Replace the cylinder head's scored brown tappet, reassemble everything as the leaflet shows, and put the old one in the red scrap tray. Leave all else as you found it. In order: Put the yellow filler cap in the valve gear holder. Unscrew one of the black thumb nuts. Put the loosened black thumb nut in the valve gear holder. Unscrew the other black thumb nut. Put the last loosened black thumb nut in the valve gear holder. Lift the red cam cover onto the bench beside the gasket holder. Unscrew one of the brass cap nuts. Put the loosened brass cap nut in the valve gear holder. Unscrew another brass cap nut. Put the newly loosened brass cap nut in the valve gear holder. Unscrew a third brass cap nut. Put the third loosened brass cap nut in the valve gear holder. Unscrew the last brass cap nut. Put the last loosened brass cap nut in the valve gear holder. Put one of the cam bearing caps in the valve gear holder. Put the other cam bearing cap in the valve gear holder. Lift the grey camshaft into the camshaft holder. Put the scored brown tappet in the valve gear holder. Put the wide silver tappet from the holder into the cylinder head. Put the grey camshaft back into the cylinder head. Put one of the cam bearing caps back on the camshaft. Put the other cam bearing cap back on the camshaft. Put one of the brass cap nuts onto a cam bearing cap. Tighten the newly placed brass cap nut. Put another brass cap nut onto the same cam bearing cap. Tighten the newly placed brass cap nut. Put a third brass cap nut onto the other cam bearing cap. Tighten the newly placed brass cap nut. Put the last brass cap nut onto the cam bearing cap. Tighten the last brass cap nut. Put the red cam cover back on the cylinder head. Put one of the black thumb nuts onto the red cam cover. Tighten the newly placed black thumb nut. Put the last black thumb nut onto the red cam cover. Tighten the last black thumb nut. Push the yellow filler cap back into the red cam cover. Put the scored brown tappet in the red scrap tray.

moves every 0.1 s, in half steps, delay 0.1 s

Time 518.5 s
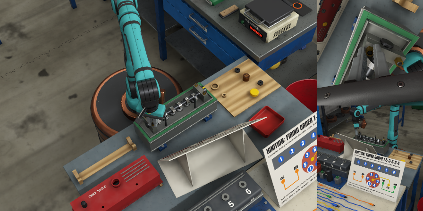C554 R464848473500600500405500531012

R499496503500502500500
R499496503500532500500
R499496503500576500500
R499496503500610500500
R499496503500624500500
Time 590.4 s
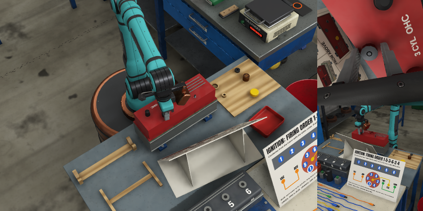C554 R478840479500600500450500587036

R499498502500372500500
R499498501500372500500
R501498502500376500500
R501498502500410500500
hold
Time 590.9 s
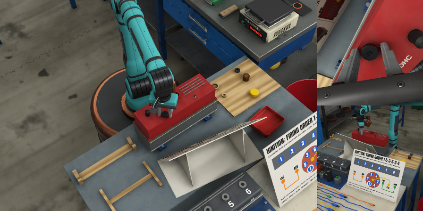C554 R478840479501600500401501513036

hold
R498498502500498502464
hold
hold
hold
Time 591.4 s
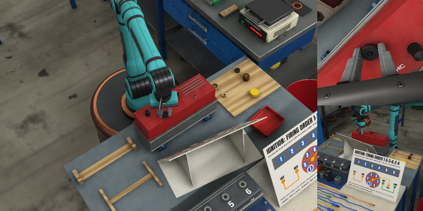C554 R477840479500600500400500493027

R500498502500506500500
R500498502500542500500
R500498502500586500500
R500498502500618500500
R500498502500628500500
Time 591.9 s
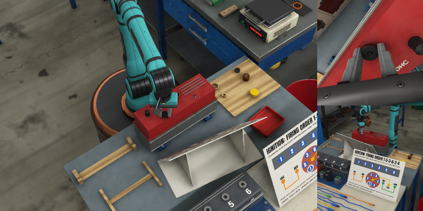C554 R477840479500600500401500517026

R501498502500628500500
R499498503500628500500
R500498503500630500500
R499498502500630500500
R498498504500630500500
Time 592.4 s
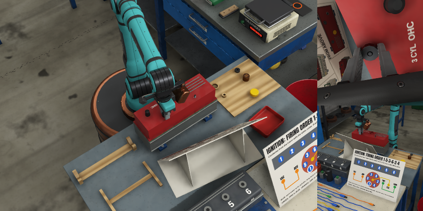C554 R478841479500600500472500596026

R499498504500630500500
R498498504500630500500
R499498504500630500500
R500498504500630500500
R499498506500630500500
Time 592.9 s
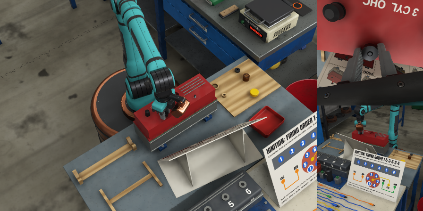C554 R478841479500600500560500580026

R499498504500630500500
R500498504500630500500
R501498504500628500500
R499498506500628500500
R501498506500630500500
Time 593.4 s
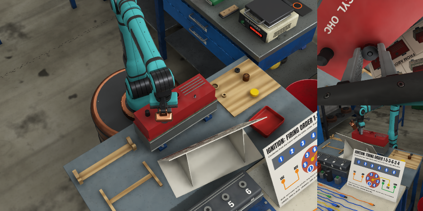C554 R477841479500600500599500490026

R502498506500630500500
R500498504500630500500
R501498504500630500500
R502498504500630500500
R502498505500630500500
